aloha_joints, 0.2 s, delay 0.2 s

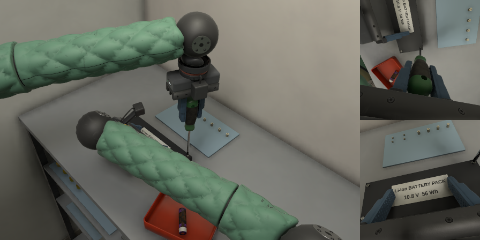R joints 48 24 -72 97 3 -101 96, 826 -85 56, 61 -45 -65, -60 -80 0, 100. L joints 70 6 -76 81 68 -98 102, 791 -196 195, 0 0 -100, 51 -86 0, 32. Torso joints 842. Base. Camera 208 -237 698, 74 8 -67, 14 -99 4
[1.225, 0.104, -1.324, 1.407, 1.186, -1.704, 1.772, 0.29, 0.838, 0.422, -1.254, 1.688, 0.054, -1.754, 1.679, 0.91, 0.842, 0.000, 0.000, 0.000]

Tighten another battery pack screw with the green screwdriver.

[1.157, 0.082, -1.241, 1.403, 1.098, -1.763, 2.549, 0.00, 0.833, 0.423, -1.252, 1.683, 0.059, -1.744, 1.682, 0.91, 0.842, 0.000, 0.000, 0.000]
